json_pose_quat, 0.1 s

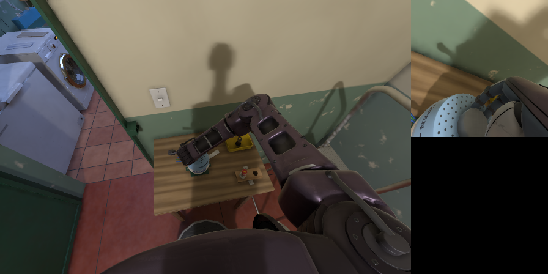R 462 -52 159, 1 0 -100, 85 -53 1, 33, tips 7 15 104, 22 61 106, 0 61 106, -8 36 47, -18 35 43. Base. Head -13 56. Camera 122 -16 796, 55 -13 -82, -22 -98 0
{"arm": {"position": [0.462, -0.052, 0.159], "rotation": [0.002, 0.874, 0.485, 0.002], "gripper": 0.033, "thumb": [0.007, 0.015, 0.104], "index": [0.022, 0.061, 0.106], "middle": [0.000, 0.061, 0.106], "ring": [-0.008, 0.036, 0.047], "little": [-0.018, 0.035, 0.043]}, "base": [0.000, 0.000, 0.000], "head": [-0.223, 0.969]}

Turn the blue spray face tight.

{"arm": {"position": [0.461, -0.053, 0.159], "rotation": [-0.001, 0.861, 0.508, -0.002], "gripper": 0.047, "thumb": [0.009, 0.005, 0.104], "index": [0.021, 0.071, 0.106], "middle": [0.000, 0.071, 0.106], "ring": [-0.008, 0.036, 0.048], "little": [-0.018, 0.035, 0.044]}, "head": [-0.221, 0.967]}
